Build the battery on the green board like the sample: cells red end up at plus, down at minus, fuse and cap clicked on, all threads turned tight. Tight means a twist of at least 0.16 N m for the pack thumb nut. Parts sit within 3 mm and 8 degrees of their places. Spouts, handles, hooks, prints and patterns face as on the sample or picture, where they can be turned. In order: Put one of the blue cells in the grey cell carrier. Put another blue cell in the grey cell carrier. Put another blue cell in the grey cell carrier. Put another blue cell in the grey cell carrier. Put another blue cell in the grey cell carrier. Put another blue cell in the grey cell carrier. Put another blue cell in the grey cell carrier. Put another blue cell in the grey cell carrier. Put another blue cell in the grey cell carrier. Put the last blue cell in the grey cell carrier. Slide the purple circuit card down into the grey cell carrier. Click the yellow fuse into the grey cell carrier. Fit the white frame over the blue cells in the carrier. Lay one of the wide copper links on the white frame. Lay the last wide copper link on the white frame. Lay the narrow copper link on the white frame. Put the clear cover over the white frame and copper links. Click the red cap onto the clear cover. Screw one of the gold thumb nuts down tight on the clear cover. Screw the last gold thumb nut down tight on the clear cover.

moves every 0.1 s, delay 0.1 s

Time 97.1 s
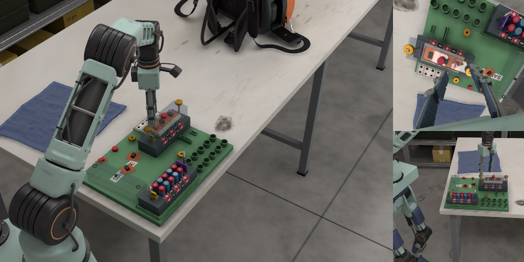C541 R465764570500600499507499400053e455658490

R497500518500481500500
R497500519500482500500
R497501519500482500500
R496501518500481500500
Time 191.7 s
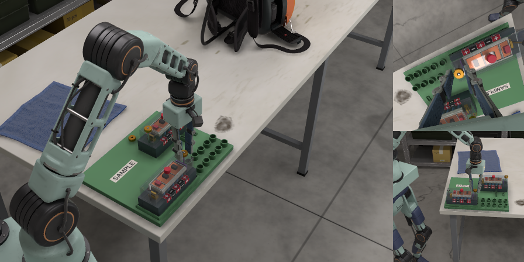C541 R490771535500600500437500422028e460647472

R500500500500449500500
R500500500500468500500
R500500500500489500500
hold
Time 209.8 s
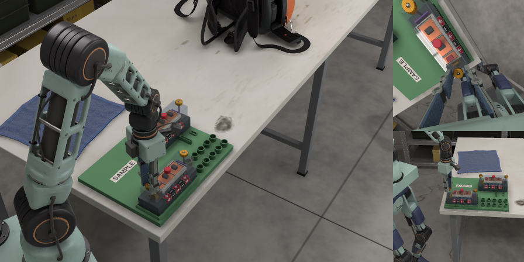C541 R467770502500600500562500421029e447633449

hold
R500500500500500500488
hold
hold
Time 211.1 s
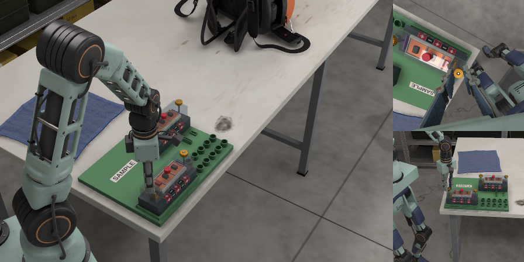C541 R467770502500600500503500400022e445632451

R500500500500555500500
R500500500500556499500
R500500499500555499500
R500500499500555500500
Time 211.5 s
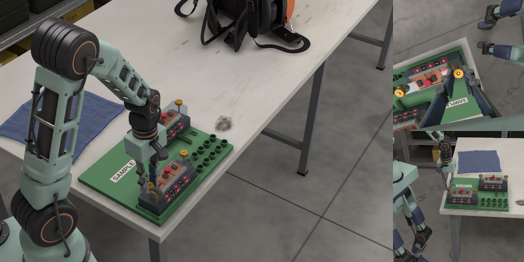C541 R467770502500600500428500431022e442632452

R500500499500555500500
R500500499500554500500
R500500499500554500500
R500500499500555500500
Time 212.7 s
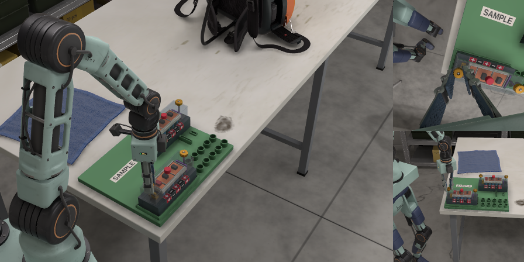C541 R468770502500600500517500599022e435632457

R500500500500555499500
R500500500500555500500
R500500500501554500500
R500500500501555499500
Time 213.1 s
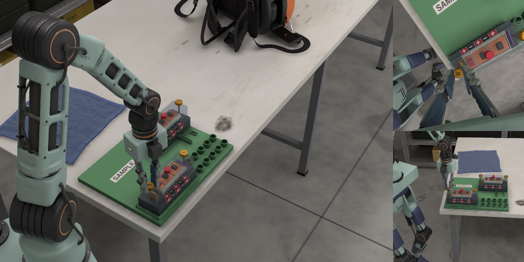C541 R468770502500600500584500555022e432632459

R500500500500555499500
R500500500500555500500
R500500500500543500500
R500500500500520499500
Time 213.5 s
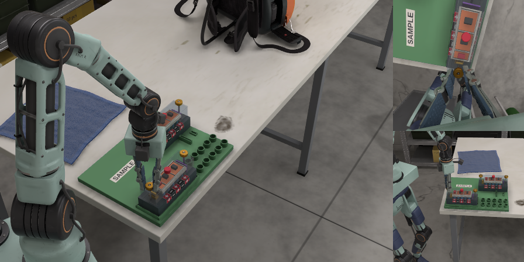C541 R467770502500600500597500475022e430632461

hold
hold
R500500500500500500510
R500500500500500500506
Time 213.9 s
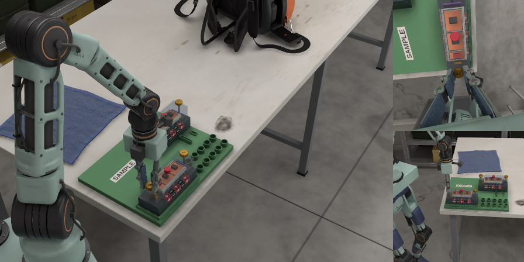C541 R467770502500600500591500458022e429633461

hold
hold
R500500500500496500500
R500500500500477500500
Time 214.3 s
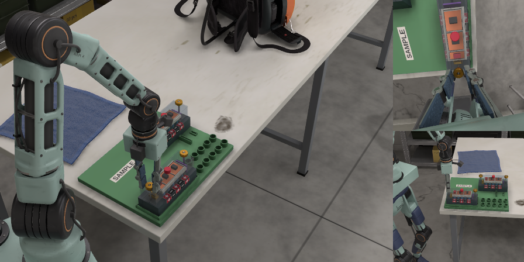C541 R467770502500600500591500458029e429633461

R500500500500456500500
R500500500499447500500
R500500500499446500500
R500500500500446500500
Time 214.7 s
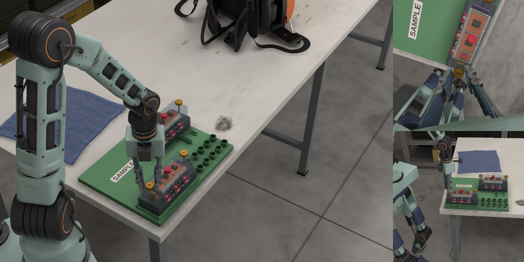C541 R467770502500600500599500511029e431632460

R500500500500445501500
R500500500500444501500
R500500500500445500500
R500500499500446500500
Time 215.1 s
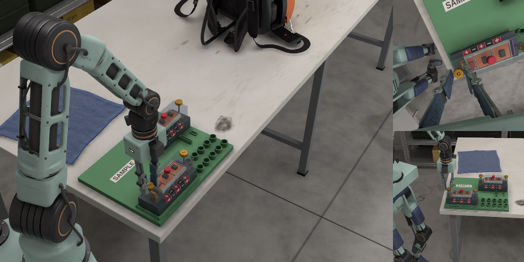C541 R467770502500600500558500581029e434632458

R500500500499445500500
R500500500499445500500
R500500500500445501500
R500500500500445501500
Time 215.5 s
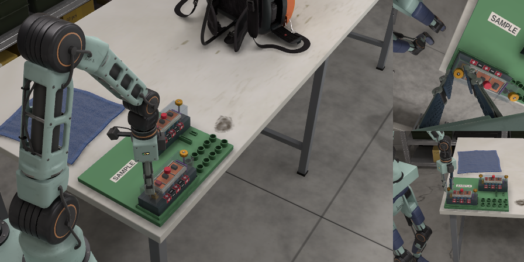C541 R467770502501600500479500598029e436632456

R501500500500445500500
R500500500500445500500
R500500500500446500500
R500500500500446500500
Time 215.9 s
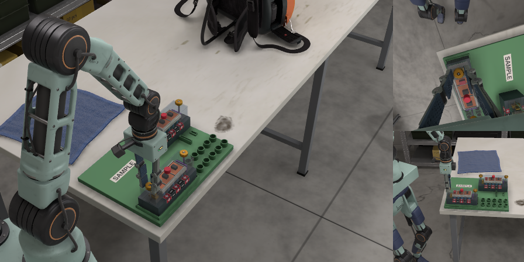C541 R467770502500600500413500550029e438632455

R500500500500445500500
R500500500499445500500
R500500500499445500500
R500500500500446500500
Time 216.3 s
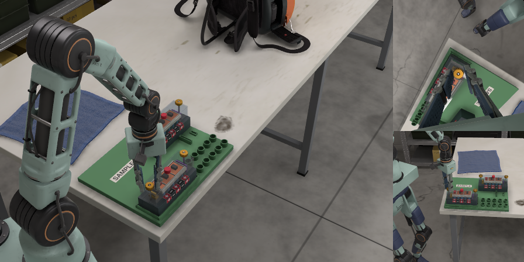C541 R467770502500600500405500470029e441632453

R500500500500445500500
R500500500500445500500
R500500500500445500500
R500500500500445500500
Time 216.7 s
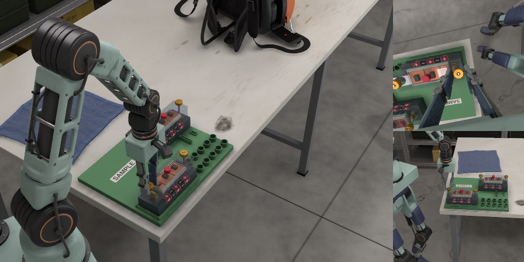C541 R468770502500600500458500409029e443632452

R500500500499445500500
R500500500499445500500
R500500500500450501500e504501497
R500500500500469501500
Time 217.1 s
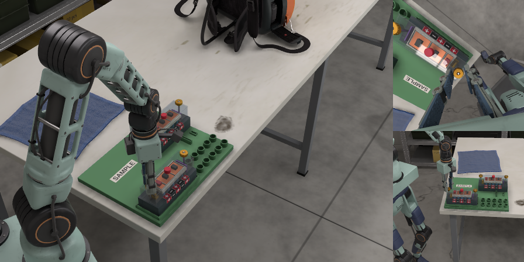C541 R467770502500600499539499408029e446633450

R500500501500488500500
hold
R500500500501500500488
hold
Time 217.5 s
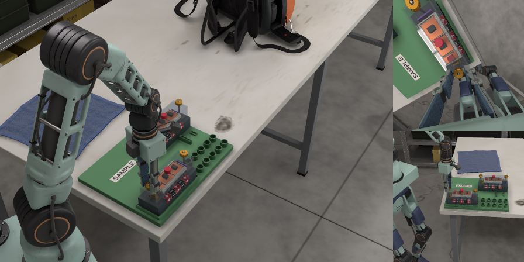C541 R467770502500600500563500423029e447633450

R500500500500501500500
hold
R500500500500504500500
R500500500500523500492
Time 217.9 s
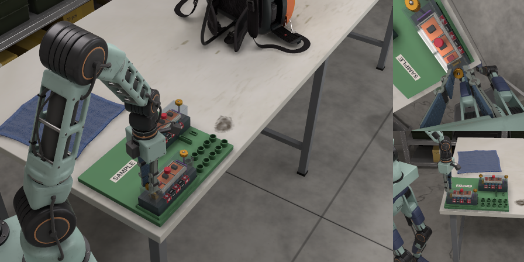C541 R467770502500600500563500422022e447633449

R500500500500544500500
R500500500500553500500
R500500500500554500500
R500500500500554500500
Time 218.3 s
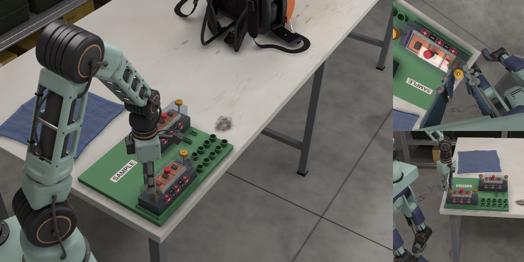C541 R468770502500600500513500401022e445632451

R500500500500554500500
R500500500500555500500
R500500500500555500500
R500500500500555500500
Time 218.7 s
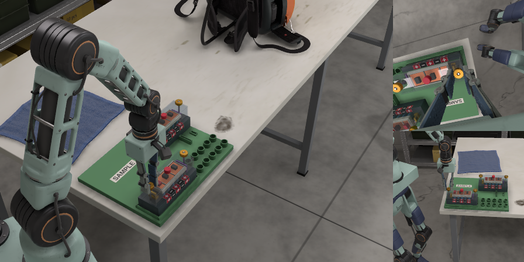C541 R468770502500600500435500424022e442632452

R500500500500555500500
R500500500500555500500
R500500500500555500500
R500500500500555500500
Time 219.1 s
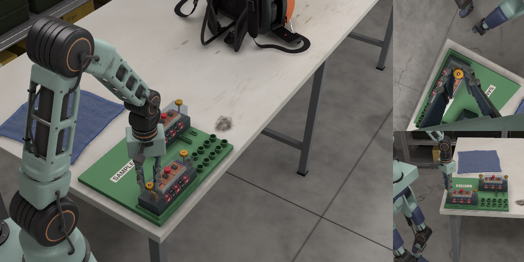C541 R467770502500600500400500496022e440632454

R500500500500554499500
R500500500500555499500
R500500500500555500500
R500500500500555500500
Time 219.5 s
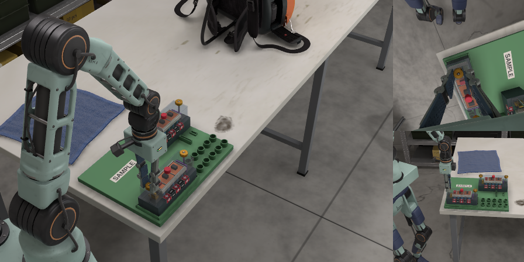C541 R467770502500600500430500571022e437632455

R500500500500555500500
R500500500500555499500
R500500500500555499500
R500500499500555500500
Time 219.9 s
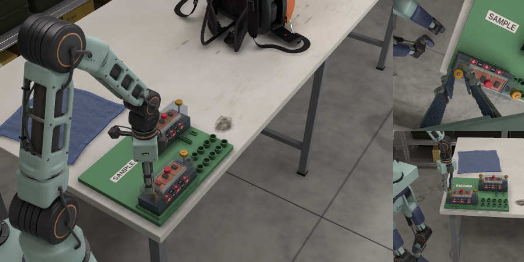C541 R467770502500600500505500600022e435632457

R500500499501555500500
R500500499500555500500
R500500499500555499500
R500500499500555499500
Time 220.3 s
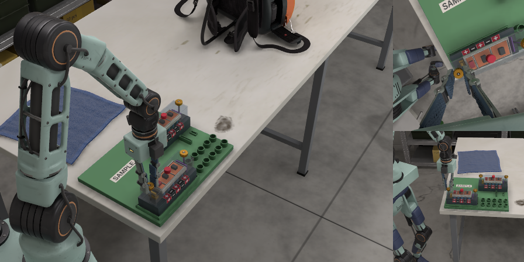C541 R467770502500600500577500563022e433632458

R500500499500555500500
R500500499500555500500
R500500499500551499500
R500500499500532500500
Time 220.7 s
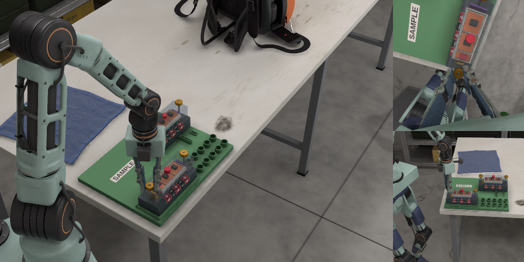C541 R467770502500600500599500485022e431633460

R500500499500512500500
hold
hold
R500500499500499500510
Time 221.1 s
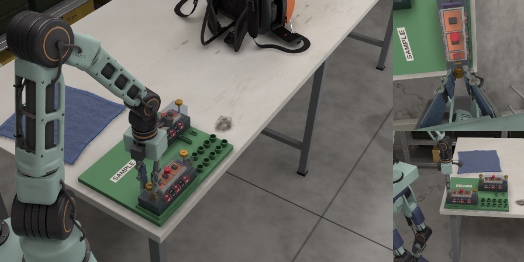C541 R467770502500600500590500457022e429633461

R500500499500499500506
hold
hold
R500500501500496500500
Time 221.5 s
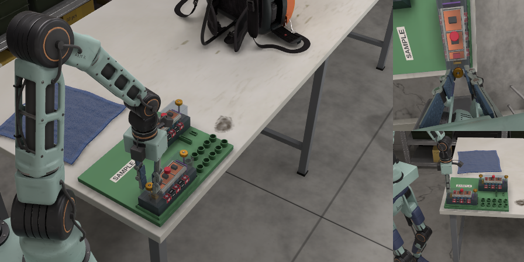C541 R468770501500600500591500458028e430633461

R500500501500477500500
R500500500500456500500
R500499500500447500500
R500500500499445500500
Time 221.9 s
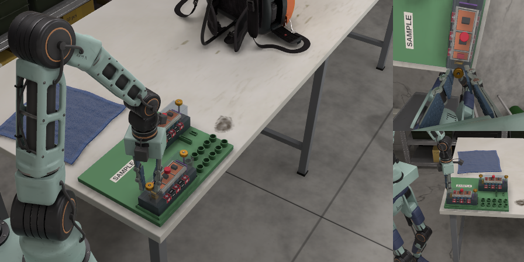C541 R467770502500600500600500490028e431632460

R500500500499445500500
R500500500500445500500
R500500500500445500500
R500500500500445501500
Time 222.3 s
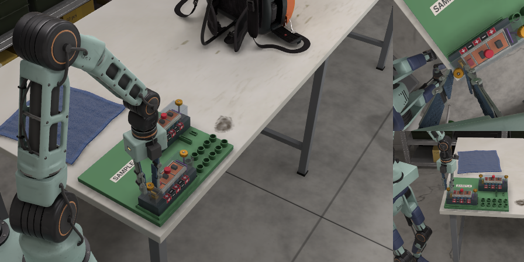C541 R467770502500600500574500567028e433632458

R500500500500445501500
R500500500500445500500
R500500500500445500500
R500500500500446500500
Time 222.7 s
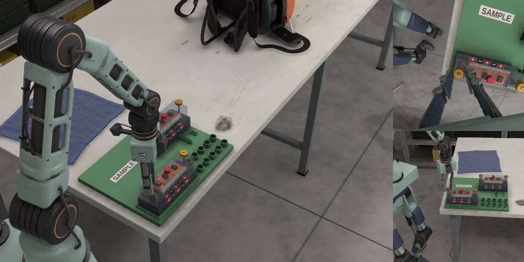C541 R467770502500600500500500600028e436632456

R500500500500446500500
R500500500499445500500
R500500500499445500500
R500500500500445500500
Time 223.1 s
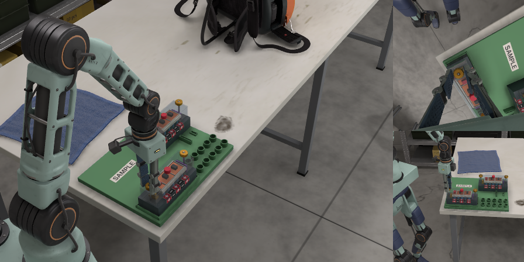C541 R467770502500600500426500568028e438632455

R500500500500445500500
R500500500500445500500
R500500500499445500500
R500500500499445500500e503500500
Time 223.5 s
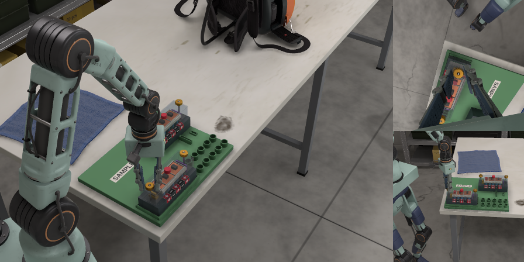C541 R467770502500600500400500491028e440632453

R500500500500445501500
R500500500500445501500
R501500500500444500500
R500500500500446500500
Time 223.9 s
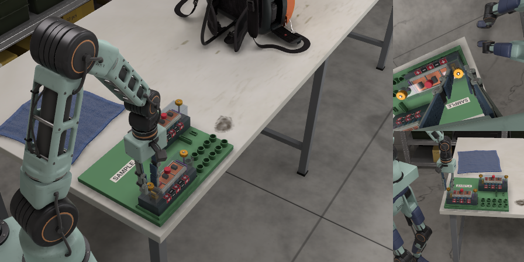C541 R467770502500600500440500420028e442632452

R500500500500445500500
R500500500500446500500
R500500500500445500500
R500500500500449500500
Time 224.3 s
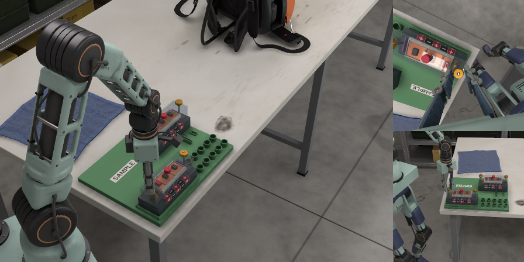C541 R467770502500600500519500402028e445632451

R500500500500469500500
R500500500500489500500
hold
R500500500500500500488
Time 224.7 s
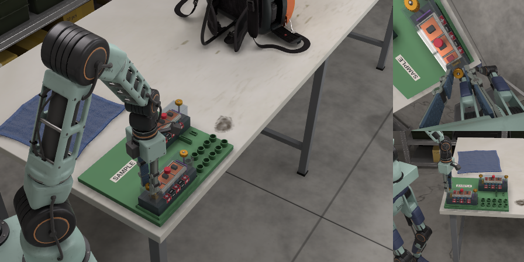C541 R468770502500600500563500422028e447633449

hold
hold
R500500500
R500500500500504500500
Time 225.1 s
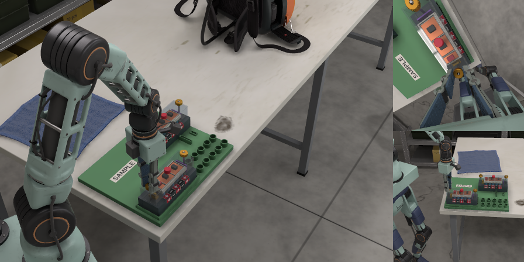C541 R467770502500600500563500423023e447633449

R500500500500524500492
R500501500500544500500
R500501500500553500500
R500500500500555500500
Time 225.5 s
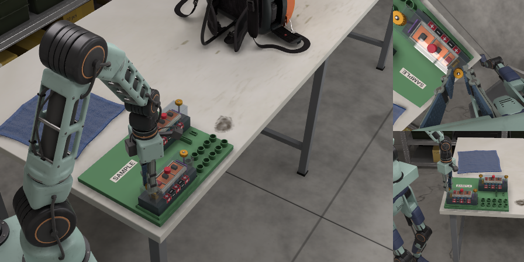C541 R468770502500600500533500406022e446633450

R500500500500554500500
R500501500500555500500
R500501500500556499500
R500501500500555499500
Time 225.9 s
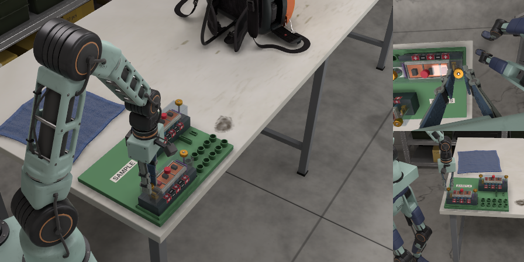C541 R468770502499600500453499412022e443632452

R500501500501555500500
R500500500501555500500
R500500500500554500500
R500500500500554500500
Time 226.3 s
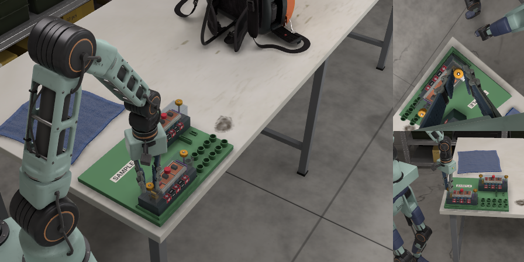C541 R467770502500600500403500476022e441632454

R500501500500555500500
R500501500500555500500
R500500500500555500500
R500500500500555499500
